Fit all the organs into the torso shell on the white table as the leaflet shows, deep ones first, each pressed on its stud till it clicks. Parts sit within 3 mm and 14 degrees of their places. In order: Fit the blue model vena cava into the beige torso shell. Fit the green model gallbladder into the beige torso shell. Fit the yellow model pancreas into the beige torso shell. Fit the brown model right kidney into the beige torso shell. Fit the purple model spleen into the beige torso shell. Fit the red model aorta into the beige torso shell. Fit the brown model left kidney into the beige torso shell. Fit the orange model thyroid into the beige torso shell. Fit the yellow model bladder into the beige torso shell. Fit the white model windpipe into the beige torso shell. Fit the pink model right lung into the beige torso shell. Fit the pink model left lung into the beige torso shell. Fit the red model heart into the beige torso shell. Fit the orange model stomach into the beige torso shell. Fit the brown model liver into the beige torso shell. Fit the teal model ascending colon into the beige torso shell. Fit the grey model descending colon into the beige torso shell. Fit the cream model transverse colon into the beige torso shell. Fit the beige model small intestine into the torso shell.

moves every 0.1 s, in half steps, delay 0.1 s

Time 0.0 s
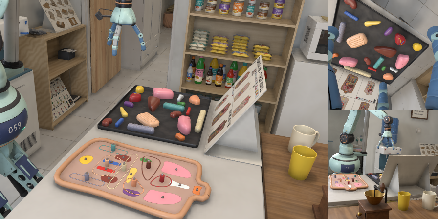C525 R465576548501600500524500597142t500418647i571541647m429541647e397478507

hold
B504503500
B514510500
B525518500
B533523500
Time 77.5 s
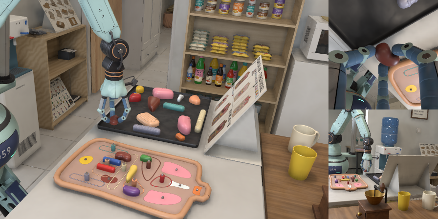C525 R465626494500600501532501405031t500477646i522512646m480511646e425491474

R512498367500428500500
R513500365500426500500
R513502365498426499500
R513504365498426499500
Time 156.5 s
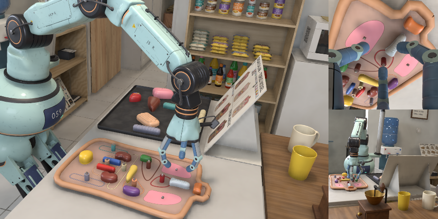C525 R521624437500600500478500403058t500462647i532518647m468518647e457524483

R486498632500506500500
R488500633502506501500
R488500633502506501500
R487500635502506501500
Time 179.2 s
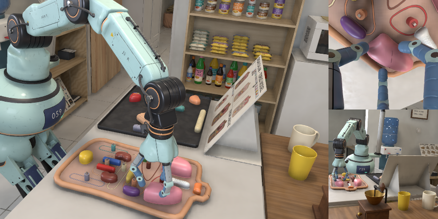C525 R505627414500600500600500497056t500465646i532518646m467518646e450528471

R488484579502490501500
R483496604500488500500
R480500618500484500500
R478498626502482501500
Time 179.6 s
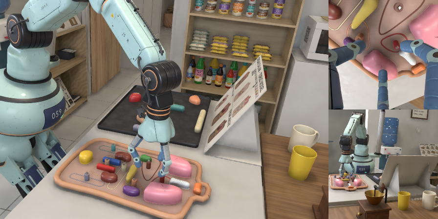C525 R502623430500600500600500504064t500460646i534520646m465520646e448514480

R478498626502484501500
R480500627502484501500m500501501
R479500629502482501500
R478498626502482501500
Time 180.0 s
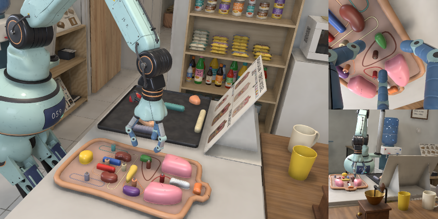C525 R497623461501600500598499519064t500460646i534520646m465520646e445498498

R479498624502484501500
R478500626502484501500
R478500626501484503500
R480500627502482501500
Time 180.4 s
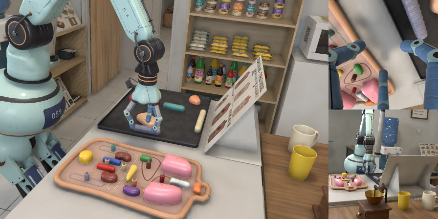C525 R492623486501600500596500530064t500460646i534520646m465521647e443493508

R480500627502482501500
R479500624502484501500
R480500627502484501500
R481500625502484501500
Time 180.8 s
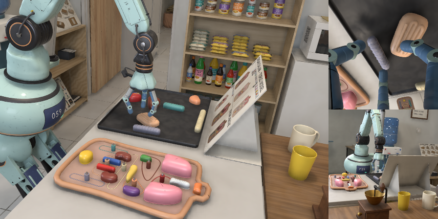C525 R487623517500600499590500543064t500460646i534520646m465521647e440488523

R480500627502484501500
R479500624502484501500
R481502625503482499500
R480508622503484499500
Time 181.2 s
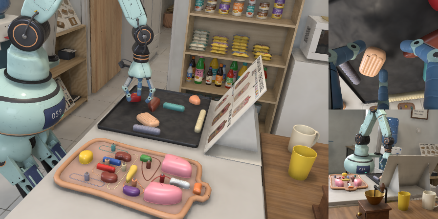C525 R483623542500600499585501553064t500460646i534520646m465521647e439487532

R482514614502486501500
R485518603502486501500
R489518573502490501500
R494514546502494501500
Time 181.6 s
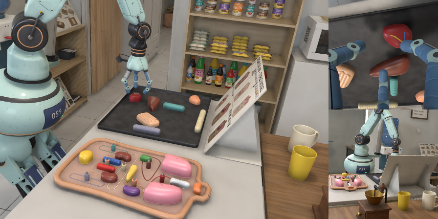C525 R479626567500600499578500563064t500460646i534520646m465521647e440489544

R498506521
R501502507
hold
hold
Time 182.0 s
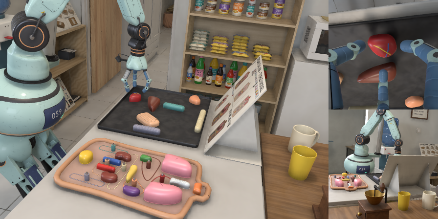C525 R478627573500600500576500565064t500460646i534520646m465521647e441491548

R496518495
R493536492500498500500
R495540493
R499532497
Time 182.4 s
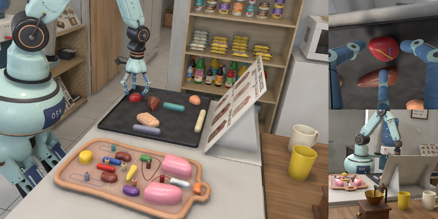C525 R477631572500600500576500565064t500460646i534520646m465521647e443493548

R500524500
R500516500
R500508500
hold
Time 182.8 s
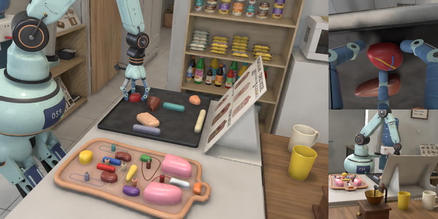C525 R477637572500600500576500565064t500460646i534520646m465521647e447496550

hold
Rt500505500i496498501m505497500
hold
Rt500505500i496498500
Rt500505500i495497500m505497500
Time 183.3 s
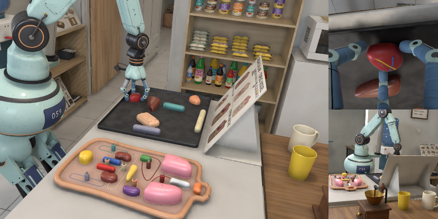C525 R477637572500600500576500565058t500463646i532518647m468519647e447496550

Rt500505500i495497500m505497500
Rt500501500i499500500m501499500
Rt500503499i495497498m505497498
R500502500t500507498i491495497m509495497
Ri491495497
Rt500506498
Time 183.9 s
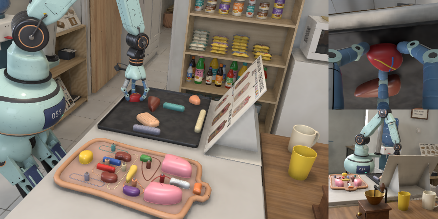C525 R477637572500600500576500565051t500467646i529516646m471517647e447496550

hold
hold
R501486498
R501468494
R506450476500502500500
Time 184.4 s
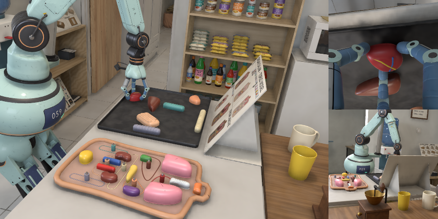C525 R477635572500600500576500565050t500467646i529516646m471517647e446496550

R510440449500504500500
R516438421500508500500
R522442401500510500500
R526464388500510500500
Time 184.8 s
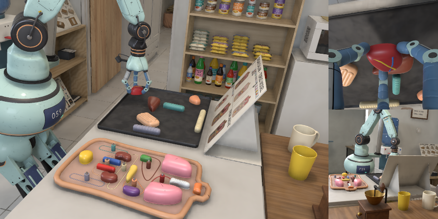C525 R480622559500600500579500562050t500467646i529516646m471517647e439488541

R526488379499510502500
R527500377499510502500
R528502375498512499500
R527502377498512499500
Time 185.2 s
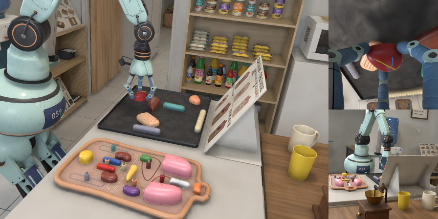C525 R486619532500600501583499556050t500467646i529516646m471517647e436485528

R528502375497510501500
R528502375497510501500
R529502373498510499500i491497498
R528502375498512499500
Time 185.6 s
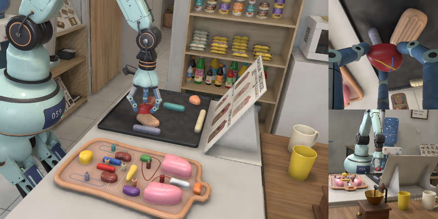C525 R492619505500600501587500548050t500467646i529516646m471517647e439488518

R528502375498512499500
R528502375498510499500
R528502375497510501500
R528502375497512501500
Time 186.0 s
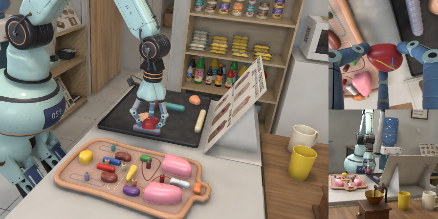C525 R498619477500600501591499541050t500467646i529517647m471517647e443494506

R527502377498512499500
R527504377498510499500
R528508380498510499500
R525512389498510499500
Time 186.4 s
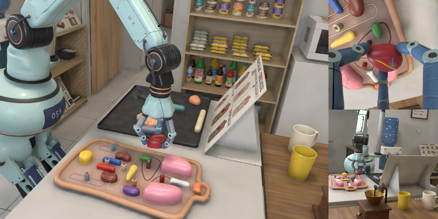C525 R504620450500600501594500533050t500467646i529517647m471517647e447504492

R522516401498508499500
R516514430498506499500
R511510456498504499500
R505506478
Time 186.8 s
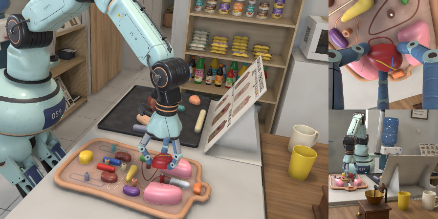C525 R508622431500600501596500528050t500467646i529517647m471517647e451517481

R501502494
hold
hold
R499508502498498499500
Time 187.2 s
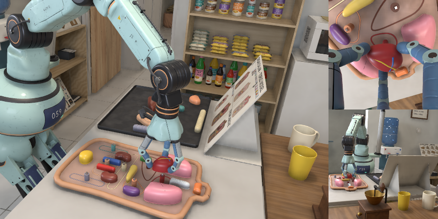C525 R508623429500600500596500528050t500467646i529517647m471517647e451519479

R499518502500496500500
R501520503500496500500
R502518501i490498497m510496497
R500518500
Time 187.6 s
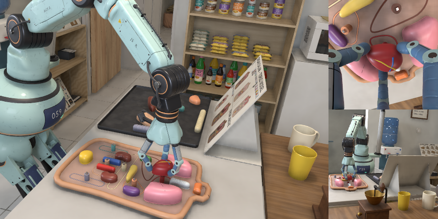C525 R508626430500600500595500530050t500467646i529517647m471517647e452520479

R500516500
R500512500
R500510500
R500508500
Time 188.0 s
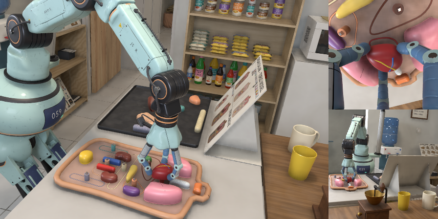C525 R508630429500600500595500530050t500468646i528517646m470517647e452522478

R500508500
hold
hold
R500500500
Ri492497498m510497497
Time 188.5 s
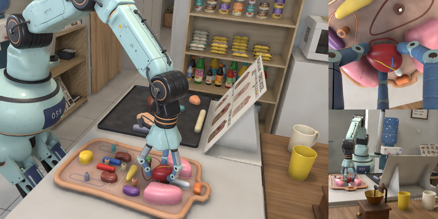C525 R508630429500600500595500530050t500467646i529517646m470516646e453522478

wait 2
Rt500504499i493497498m509498498
R502504501t500502499i497499499m504499499
R502506501t500499500i501500500m499500500
Rt500497500i502502500m497501500
Rt500496500i503502500m497502500
